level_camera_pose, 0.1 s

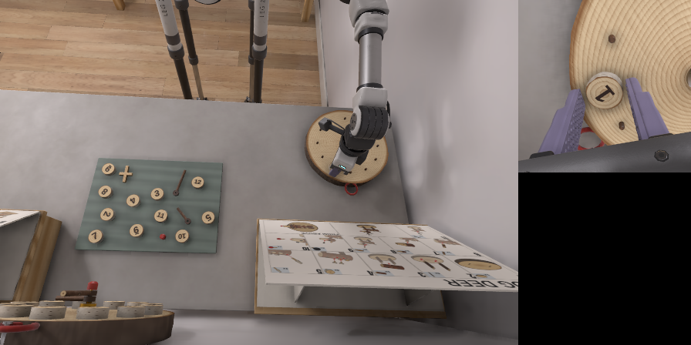R 258 728 328, -1 100 0, 44 0 90, 41. Base. Camera 1558, 5 92 38, 100 -5 0
R565682332499600500544500590041 B500500500

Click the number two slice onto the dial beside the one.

R561674331499600501540500592041
